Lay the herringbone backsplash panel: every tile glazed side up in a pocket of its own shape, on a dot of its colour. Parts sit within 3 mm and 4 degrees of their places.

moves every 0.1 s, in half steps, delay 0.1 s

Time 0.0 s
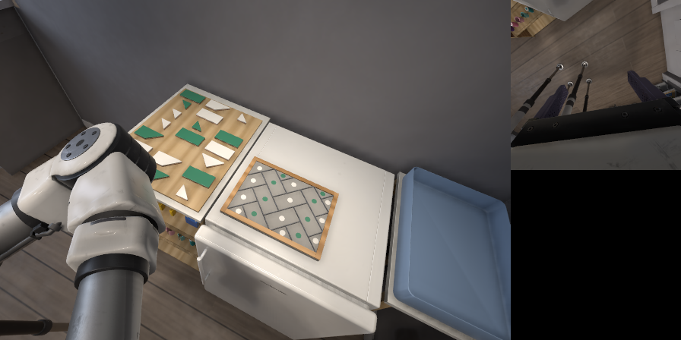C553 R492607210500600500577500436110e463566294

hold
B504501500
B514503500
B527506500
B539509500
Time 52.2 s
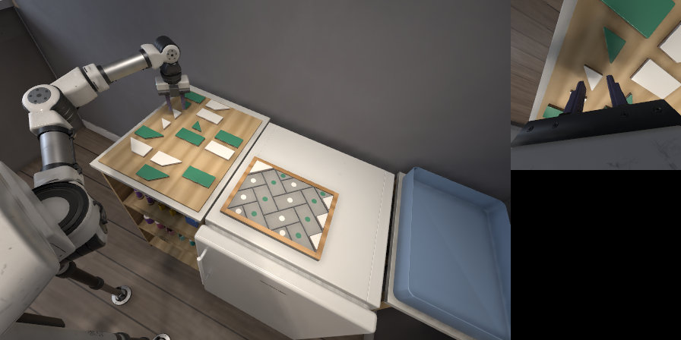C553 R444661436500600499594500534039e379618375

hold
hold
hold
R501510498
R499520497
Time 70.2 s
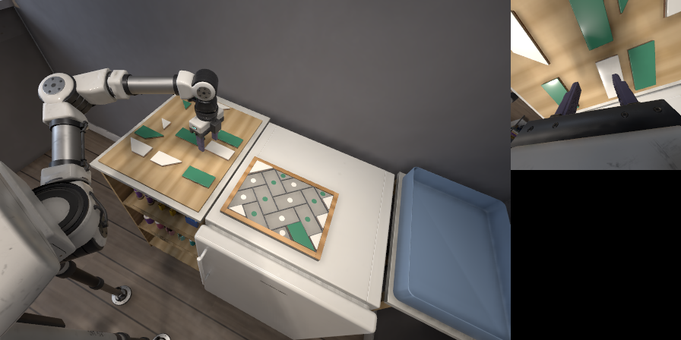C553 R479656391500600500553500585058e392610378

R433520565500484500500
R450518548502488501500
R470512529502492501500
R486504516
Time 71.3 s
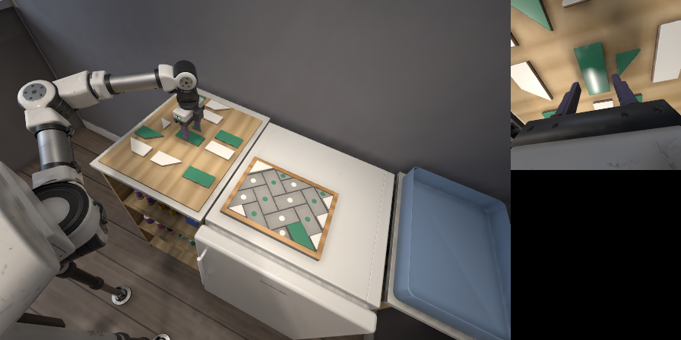C553 R464660405500600500542500591058e380614374

R500520500500498500500
R500524500
R500522500
R500518500
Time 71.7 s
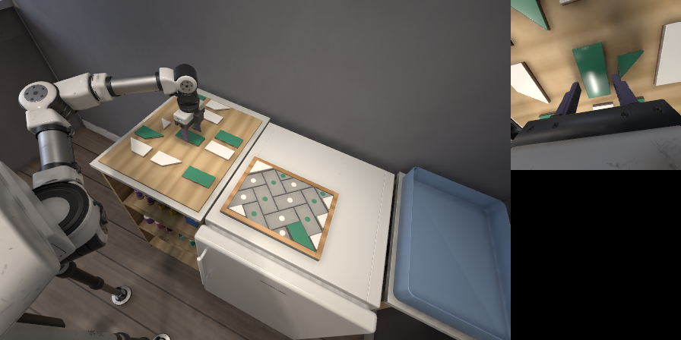C553 R464664405500600500542500591058e379616374

R500512500
hold
hold
R500500500500500500479
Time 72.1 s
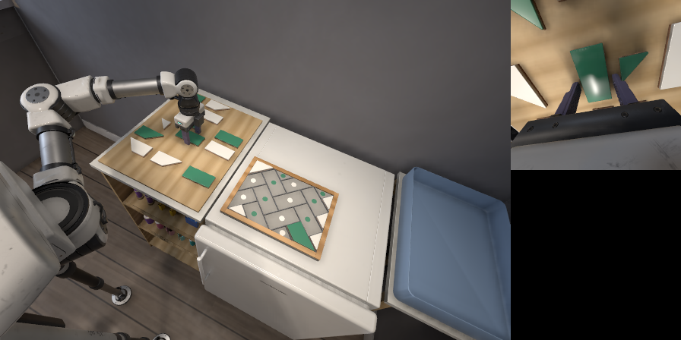C553 R464667405500600500542500591058e379617374

hold
hold
hold
hold
hold
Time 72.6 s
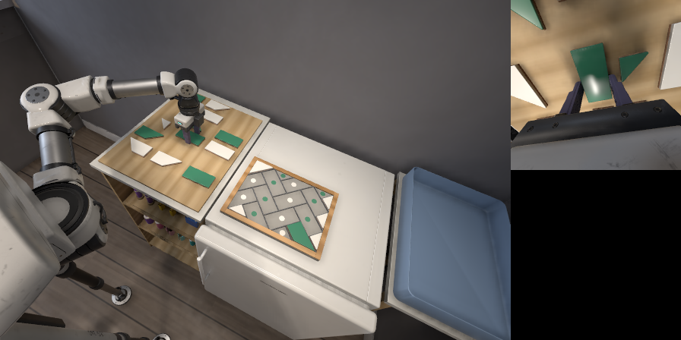C553 R464667405500600500542500591047e379617374

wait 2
R500486500
R501470498
R506454496500496500500
R514446490500490500500
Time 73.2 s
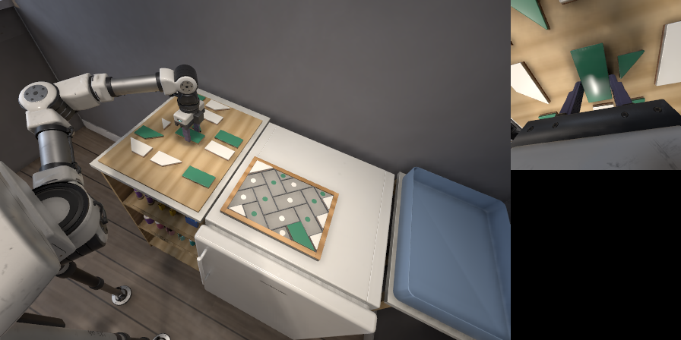C553 R464662405500600500541500591047e379616374

R534454476500478500500
R556470459500464500500
R577484443499448502500
R591494433500438500500
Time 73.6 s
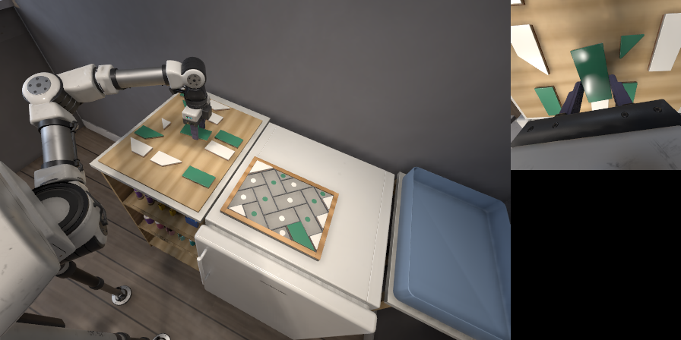C553 R474654398500600500521500598047e385609375

R597500427500434500500e579476517
R600500426498434499500e586496521
R599500428500432500500e593502520
R599498428501432498500e597506515
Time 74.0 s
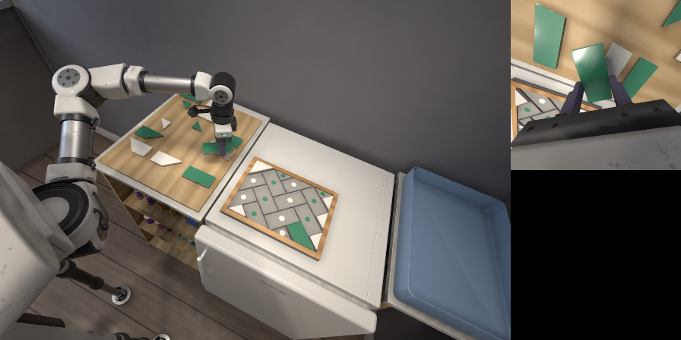C553 R495653382499600500472500596047e403603378

R599498428501432498500e599496505
R599500428500432500500e606506501
R599498428500432500500e609504494
R599500428500432500500
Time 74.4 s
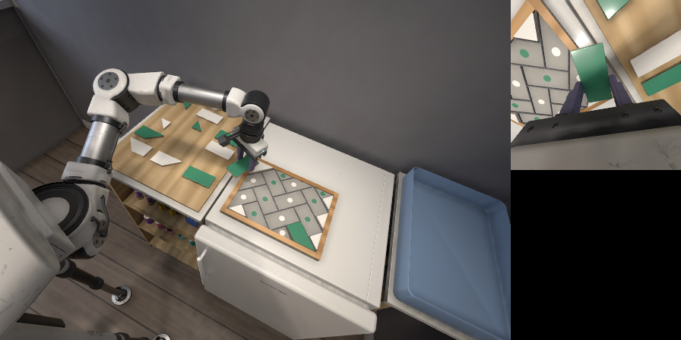C553 R520653364499600500424500565047e431604380

R599500428501434498500e607500476
R600502426501434498500e609512472
R599510428500432500500e608506461
R599514428500432500500
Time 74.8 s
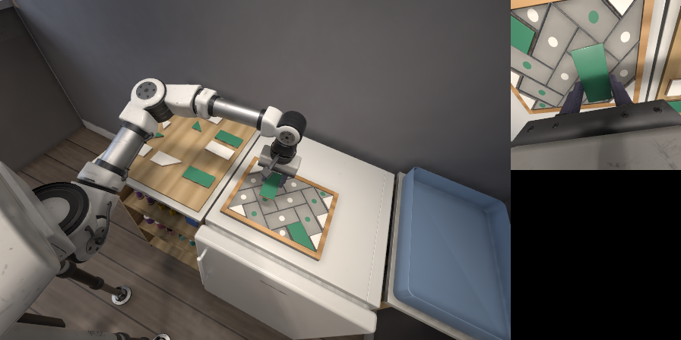C553 R539654350499600499403499526047e449604375

R597520429501436498500
R590524435503440499500
R575522449501450498500
R556518463501462498500
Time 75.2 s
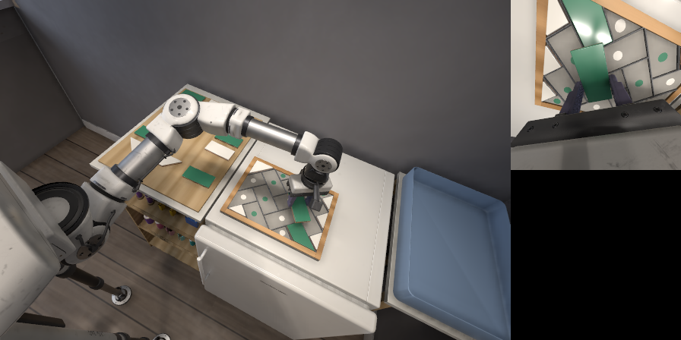C553 R559658335499600500402499480047e471605363

R534512478501476498500
R517506489500488500500
hold
hold
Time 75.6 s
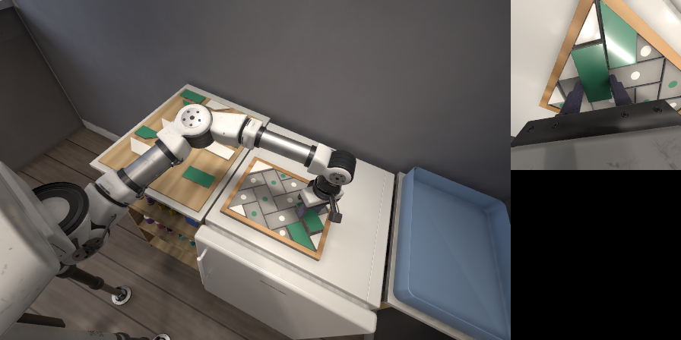C553 R566661331499600500406499465047e479606357

hold
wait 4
R500506500
R500514500
R500518500
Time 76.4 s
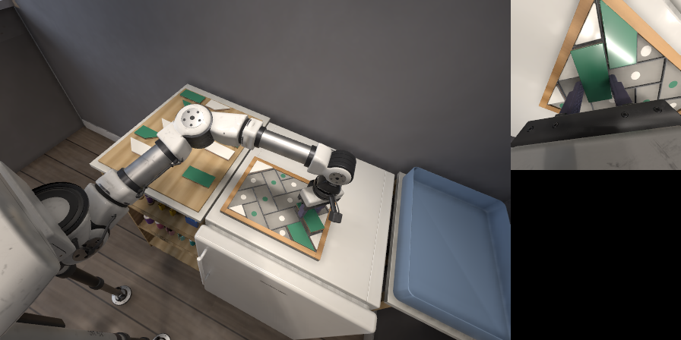C553 R566661331499600500406499465047e479606357

R500514500
R500510500
R500508500
R500506500
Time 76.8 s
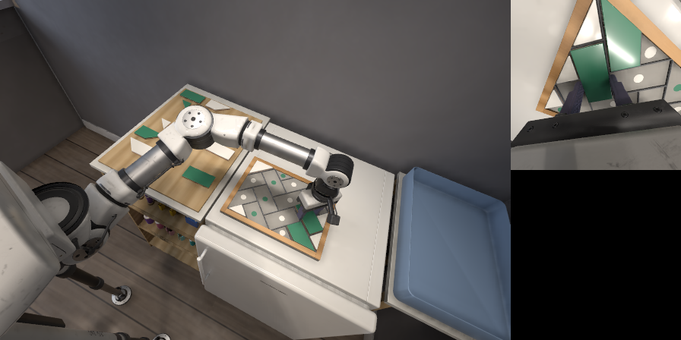C553 R566664331499600500406499465047e479608358

R500504500
hold
hold
hold
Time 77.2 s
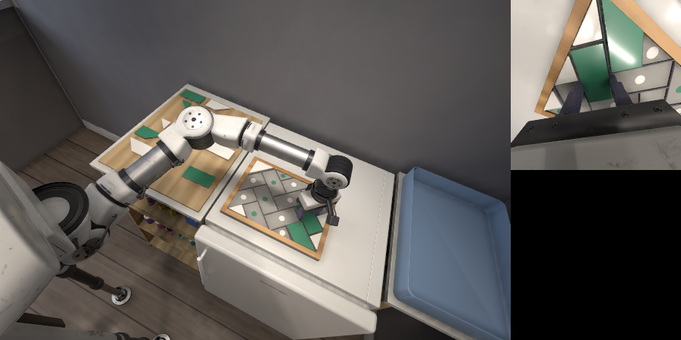C553 R566665331499600500406499465047e479608358

R500500500501500498510
R500500500501500498508
R500500500500500500500
hold
hold
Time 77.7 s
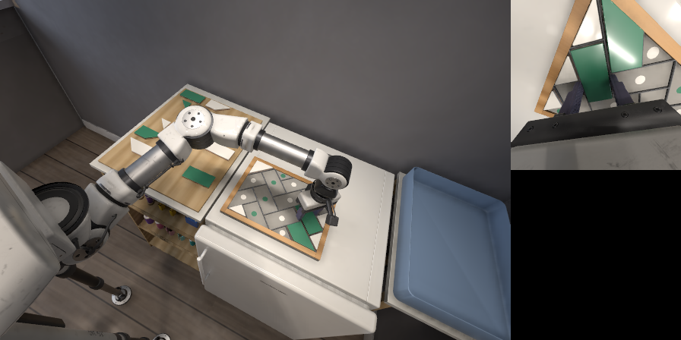C553 R566665331500600500406500465055e479608358

hold
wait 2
R500488500
R500472500
R496456505500498500500
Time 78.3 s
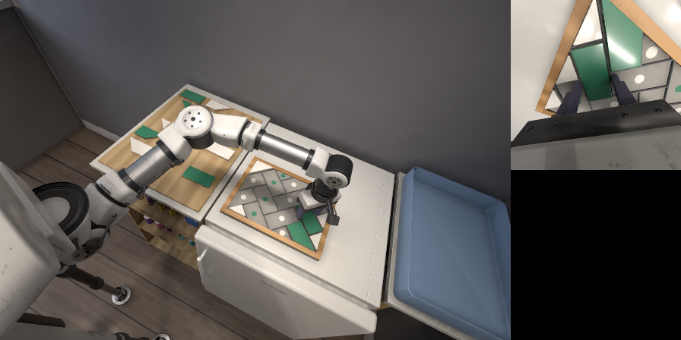C553 R566663331500600500406500465055e479607357

R486452514500496500503
R470458536500490500500
R450472554500484500500e447488538
R431486577500478500500e429510559
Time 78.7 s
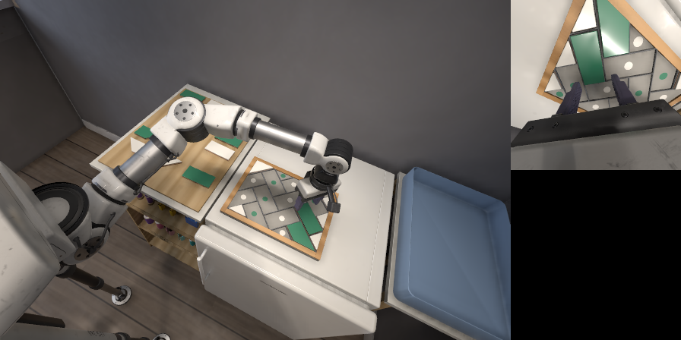C553 R561655337500600500409500460056e475603359

R419496592500474500500e414512564
R413500598499472502500
R411500597499472502500
R413500598499472502500
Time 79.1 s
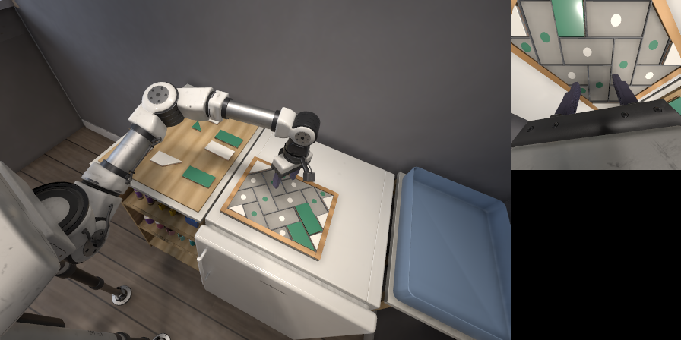C553 R543653356500600500418500442058e457604372

R413500598500472500500
R413502598500472500500
R413504598499474502500
R413510598499472502500e418510514
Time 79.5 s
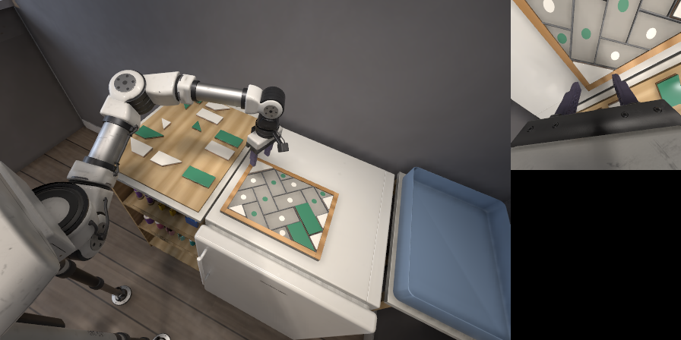C553 R524654378500600500432500426058e436602378

R413516596502472501500e421514511
R416520595502474501500
R422522588500476500500
R437522573499480502500
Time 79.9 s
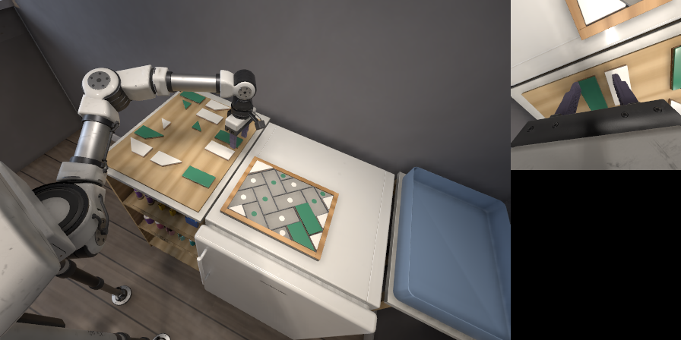C553 R505657399500600500449500414058e418605381

R452518555499484502500
R471510532502490501500
R486506516
R496502505500498500500
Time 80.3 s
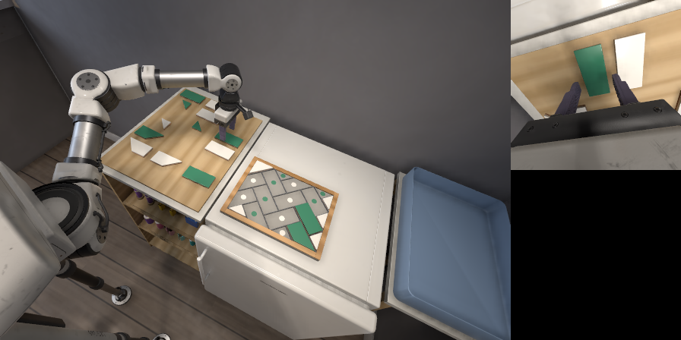C553 R496660409500600500458500409058e410607381

hold
R500500500
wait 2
R500508500
R500518500
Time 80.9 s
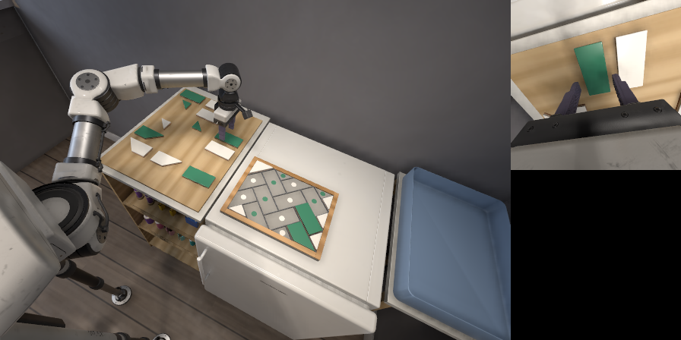C553 R496661409500600500458500409058e410607381

R502522501
R502520501
R501516498
R498510499
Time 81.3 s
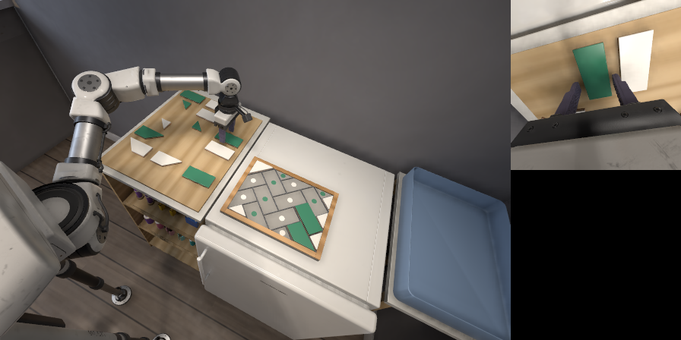C553 R496665409500600500458500409058e410609381

R500504500
R500502500
R500500500502500501479
R500500500
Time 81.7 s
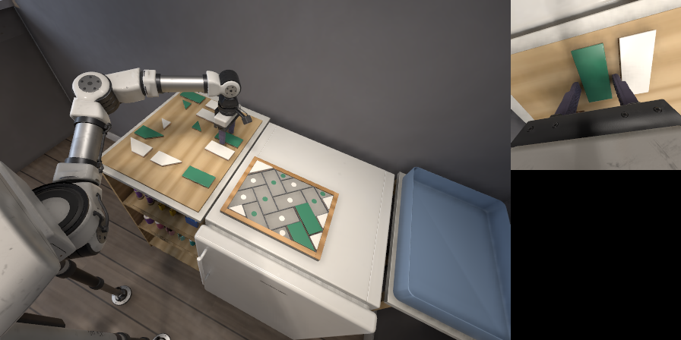C553 R496666409500600500458500409058e410609382

R500500500500500500500
hold
hold
hold
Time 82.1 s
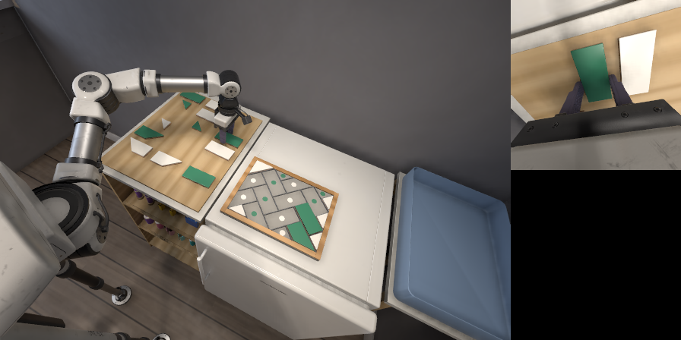C553 R496666409500600500458500409047e410609381

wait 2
R500486500
R500472500
R506456496500502500500
R515446488500504500500
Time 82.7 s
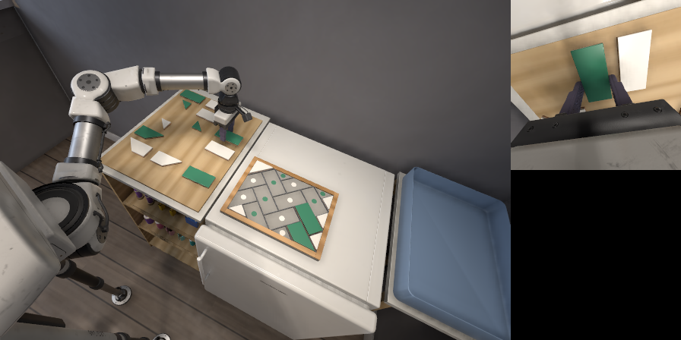C553 R496662409500600500458500409047e410608381

R536454473500510500500
R555470456500516500500
R575484441500522500500
R588494430500526500500
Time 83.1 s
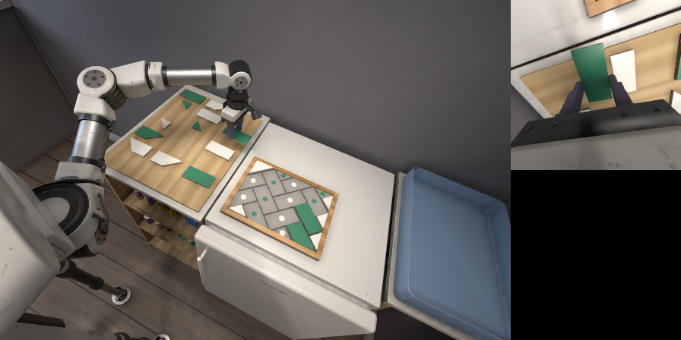C553 R505654402500600500450500414047e416603380

R596500425500528500500e584510499
R597500423500528500500
R597500423500528500500
R597498423501528498500
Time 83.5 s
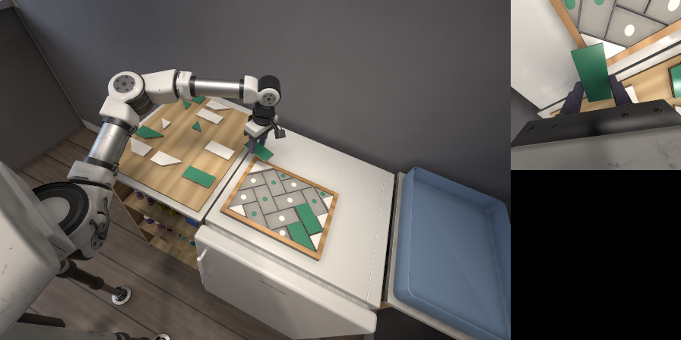C553 R526654385499600500433499426047e434604379

R597500423499528497500
R597504423498528499500
R597510423500528500500
R597516423501528498500
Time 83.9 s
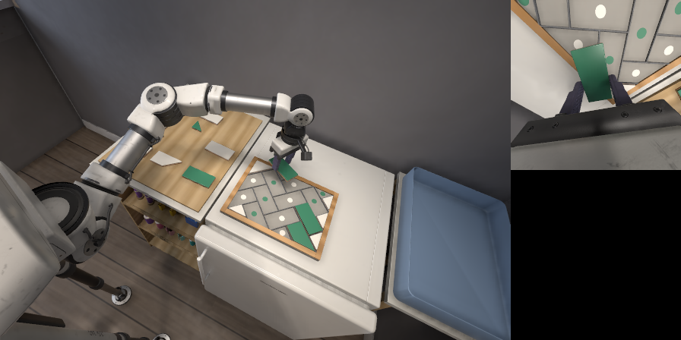C553 R547654368499600499418499442047e455606373

R594520426501526498500
R587524432501524498500
R572522444501522498500
R554518458501516498500
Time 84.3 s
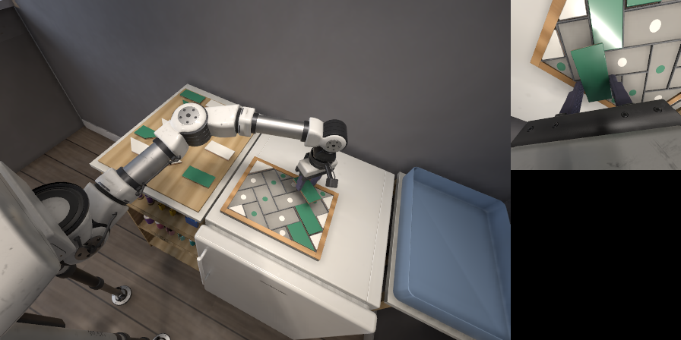C553 R567659353499600500409499459047e476610362

R532510476501508498500
R516506491500504500500
R505502498
hold
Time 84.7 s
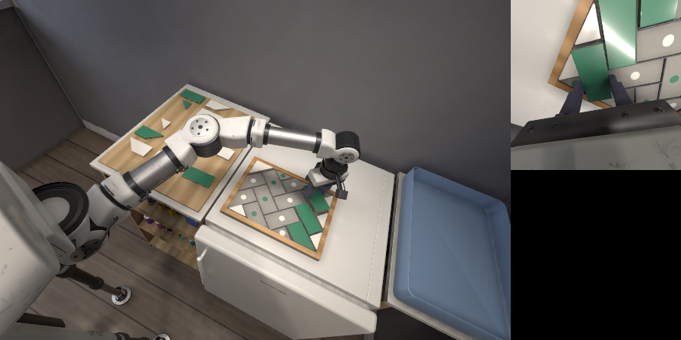C553 R573661348499600500406499465047e484612355

hold
hold
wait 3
R500508500
R502514501
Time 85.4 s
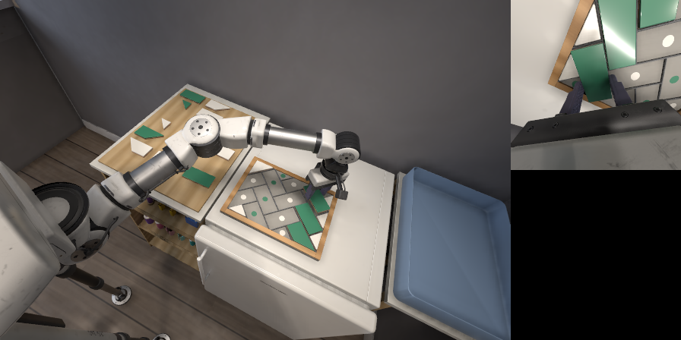C553 R573661348500600500406500465047e484612355

R501516503
R500514500501500498500
R500510500
R500508500
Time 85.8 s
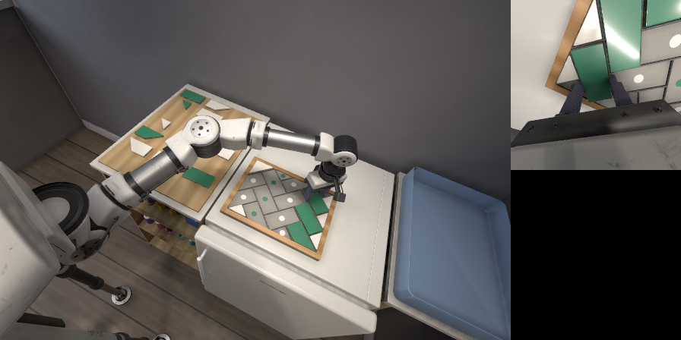C553 R573665348500600500406500465047e483614356

R500506500
R498504499
hold
R500502500
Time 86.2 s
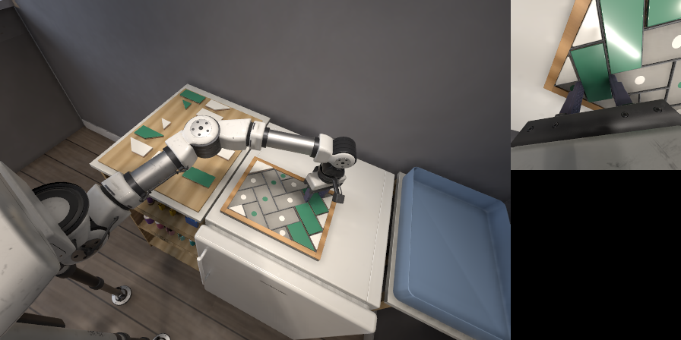C553 R573665348500600501406500465047e483614356

hold
hold
R500502500500500500510
R500502500500500500508
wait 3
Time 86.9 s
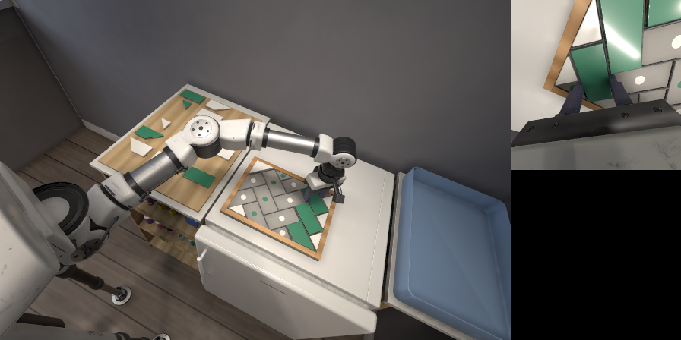C553 R573666348500600501406500465053e483614356

hold
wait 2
R500486500
R500472500
R494458504
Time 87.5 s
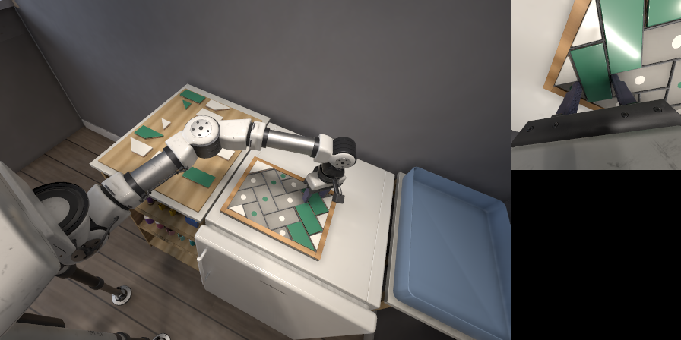C553 R573665348500600501406500465055e483614356

R486452510500500500485
R463458525
R438472541
R415486556
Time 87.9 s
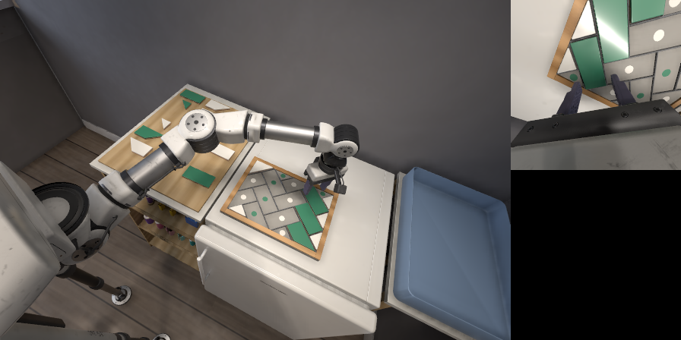C553 R569655351500600501406500465047e480609358

R401494566
R395498570e393496563
R393502571
R393502571
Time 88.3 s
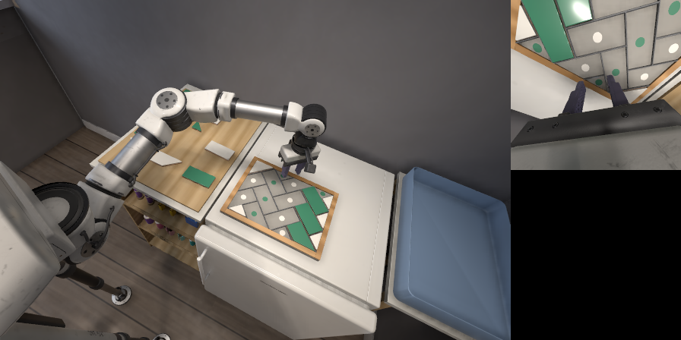C553 R549653364501600501406501465040e459606372

R391500570
R391500570
R393500571
R394502572
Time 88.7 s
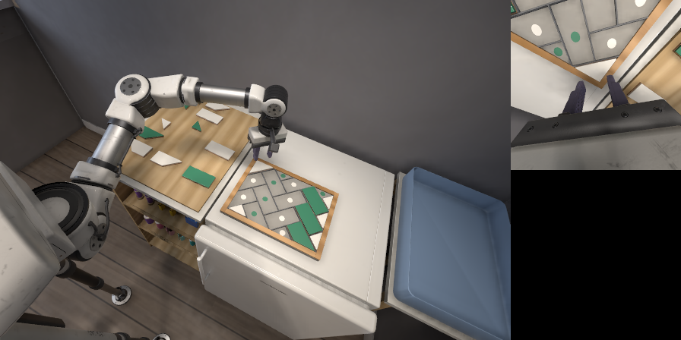C553 R525653380501600501406501465040e435605380

R394502572e403512509
R393502571
R393504571
R393508571
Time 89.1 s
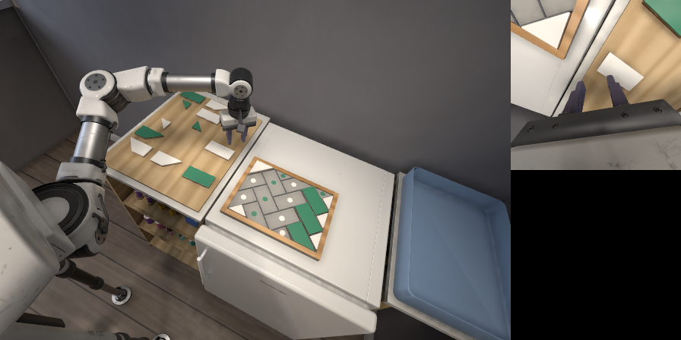C553 R502654395500600501406501465040e413607381

R394514572
R398520569
R404522563
R423522552
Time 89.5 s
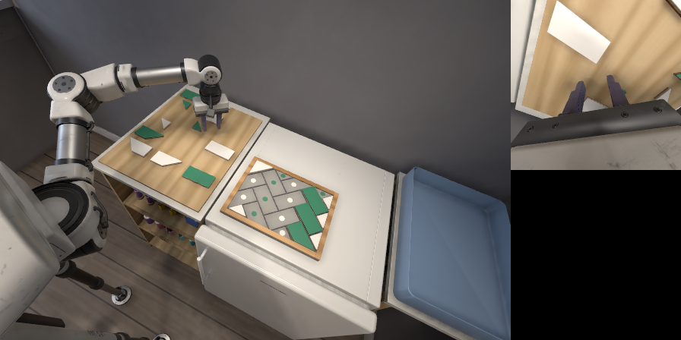C553 R479657411500600500406500465040e394610379

R442518540
R466510524
R483504511
R494502504
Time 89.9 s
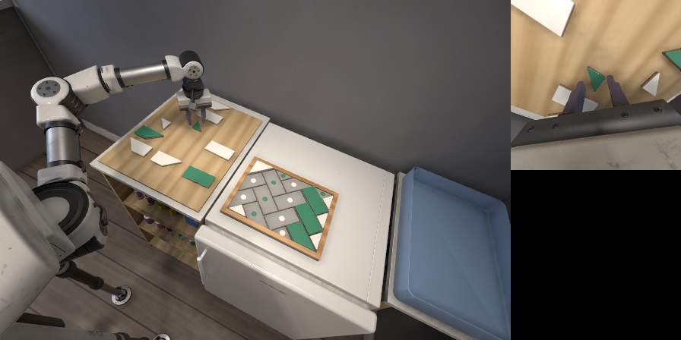C553 R465660419500600500406500465040e386613377

hold
hold
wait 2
R498508499
R498518499
